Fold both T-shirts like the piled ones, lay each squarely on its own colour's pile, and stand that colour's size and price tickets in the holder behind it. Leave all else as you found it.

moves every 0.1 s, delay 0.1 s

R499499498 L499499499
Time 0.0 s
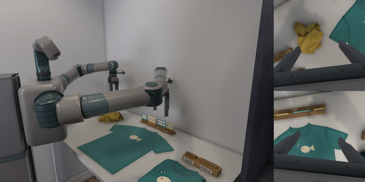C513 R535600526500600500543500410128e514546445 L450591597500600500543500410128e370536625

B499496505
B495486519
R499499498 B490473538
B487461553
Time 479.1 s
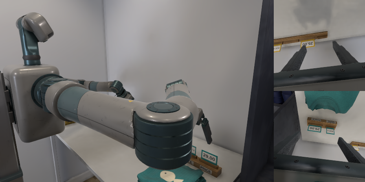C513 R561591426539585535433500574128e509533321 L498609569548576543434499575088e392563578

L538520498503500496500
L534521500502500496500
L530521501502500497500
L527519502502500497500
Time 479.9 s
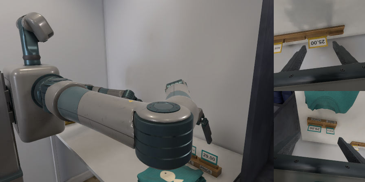C513 R560591426539585535433500574128e509533321 L518621569552571547433500575088e405570569

hold
L501501500
hold
hold
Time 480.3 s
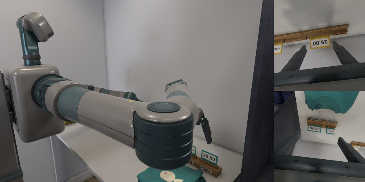C513 R560591426539585535433500574128e509533321 L521623569553571547434500575088e406570568

L499499500
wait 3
L498498501
hold
hold
L500502503
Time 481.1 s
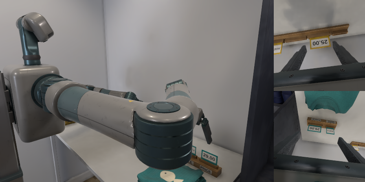C513 R560591426539585535433500574128e509533321 L521623569553571547434500575088e405570568

L502505505
L504508507
L505508507
L505509507
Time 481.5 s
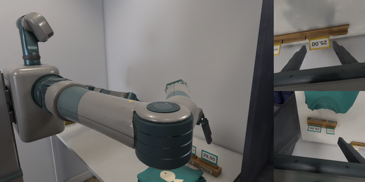C513 R560591426539585535433500574128e509533321 L522626571553571547434500575088e406571567

L506509507
L506509507
L507509507
L506507506
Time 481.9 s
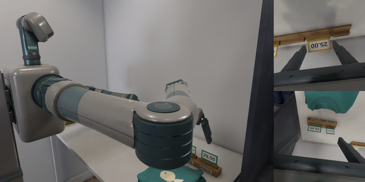C513 R560591426539585535433500574128e509533321 L524628573553571547434500575088e407572566

L504506505
L503504504
L502503503
L502501502
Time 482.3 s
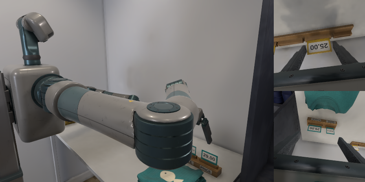C513 R560591426539585535433500574128e509533321 L526630575553571547434500575088e408573565

hold
hold
hold
hold
L498499500500500500496
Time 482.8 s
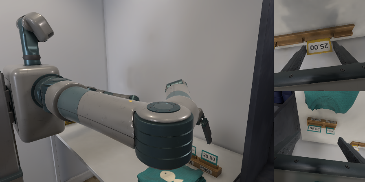C513 R560591426539585535433500574128e509533321 L526631575553571547434500575088e408573565

hold
L498499500500500500496
hold
L499499500500500500496
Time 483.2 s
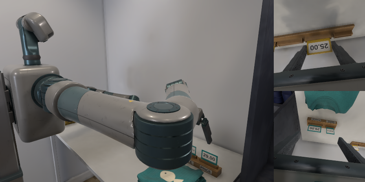C513 R560591426539585535433500574128e509533321 L526631575553571547434500575082e408573565

hold
L499499500500500500496
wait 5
L499496500
L499492500
L499488500
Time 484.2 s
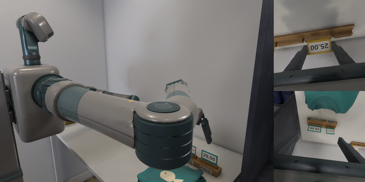C513 R560591426539585535433500574128e509533321 L526631575553571547434500575079e408572565

L498485500
L498485500500499499500
L498484500
L499486500
